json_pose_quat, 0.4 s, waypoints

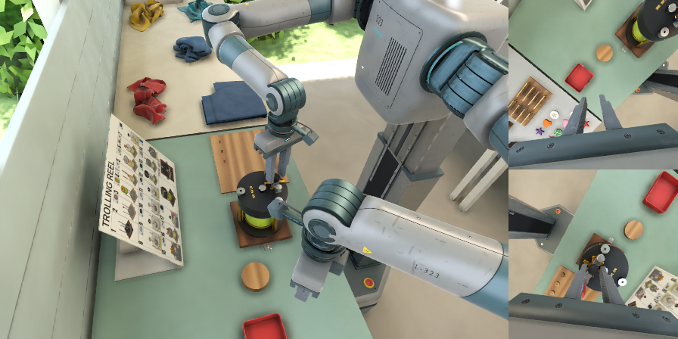R 414 100 217, 0 0 -100, 92 39 0, 31. L 453 431 265, 0 0 -100, -63 -77 0, 31. Base. Camera 626 639 874, -18 -65 -74, -97 23 3
{"right": {"position": [0.414, 0.100, 0.217], "rotation": [0.000, -0.551, -0.834, 0.000], "gripper": 0.031}, "left": {"position": [0.453, 0.431, 0.265], "rotation": [0.000, 0.942, -0.337, -0.001], "gripper": 0.031}, "base": [0.000, 0.000, 0.000]}

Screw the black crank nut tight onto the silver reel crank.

{"right": {"position": [0.415, 0.100, 0.218], "rotation": [0.000, -0.617, -0.787, 0.001], "gripper": 0.018}, "left": {"rotation": [-0.001, 0.942, -0.337, -0.001]}}
